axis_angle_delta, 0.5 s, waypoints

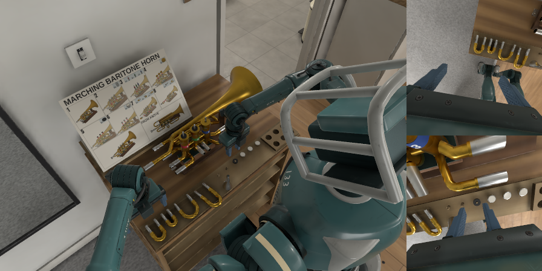R 426 -85 87, 0 -1 -100, 1 -100 1, 36. L 349 329 247, 1 -1 -100, 0 -100 1, 110. Base. Camera -20 396 1037, 48 -37 -80, -64 -77 -3

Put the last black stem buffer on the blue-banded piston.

right position: -1.1 -0.8 -2.3; rotation: 0.29 0.72 -0.63 0.4
left rotation: 0.53 0.85 0.01 0.6
base: 0.0 0.0 0.0
